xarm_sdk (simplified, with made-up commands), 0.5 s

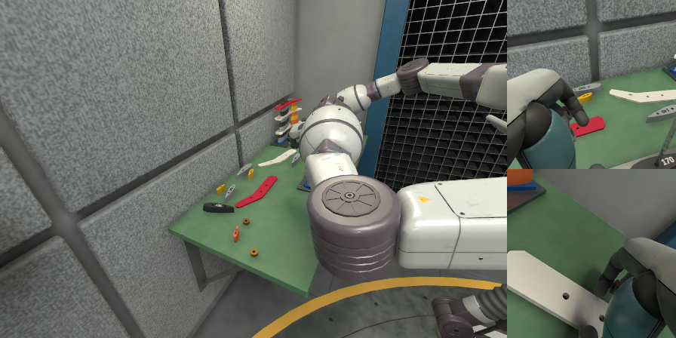R 597 -893 816, -1 -1 -100, -25 -97 1, 26, tips 24 25 135, 25 89 136, 9 54 80. L 649 -328 1033, -11 -44 -89, -97 25 0, 36, tips 23 -19 141, 23 -97 142, 8 -54 93. Base. Camera 587 525 1422, 28 -83 -49, -96 -28 -8
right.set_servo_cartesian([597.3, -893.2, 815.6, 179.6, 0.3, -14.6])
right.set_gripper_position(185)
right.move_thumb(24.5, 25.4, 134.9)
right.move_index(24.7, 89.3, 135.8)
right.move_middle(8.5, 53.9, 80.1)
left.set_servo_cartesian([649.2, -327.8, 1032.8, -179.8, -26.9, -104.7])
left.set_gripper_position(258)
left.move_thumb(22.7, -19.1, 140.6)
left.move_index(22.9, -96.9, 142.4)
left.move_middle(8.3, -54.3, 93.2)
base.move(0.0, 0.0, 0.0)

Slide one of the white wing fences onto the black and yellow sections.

right.set_servo_cartesian([632.4, -811.4, 883.4, 179.7, 0.5, -5.6])
right.set_gripper_position(82)
right.move_thumb(26.0, 49.2, 125.8)
right.move_index(28.7, 65.4, 125.5)
right.move_middle(8.5, 55.9, 78.4)
left.set_servo_cartesian([648.7, -327.2, 1033.3, -179.8, -26.9, -104.7])
left.set_gripper_position(261)
left.move_thumb(23.1, -18.9, 140.7)
left.move_index(22.9, -97.1, 142.5)
left.move_middle(8.3, -54.3, 93.3)
base.move(-0.1, -0.1, 0.0)
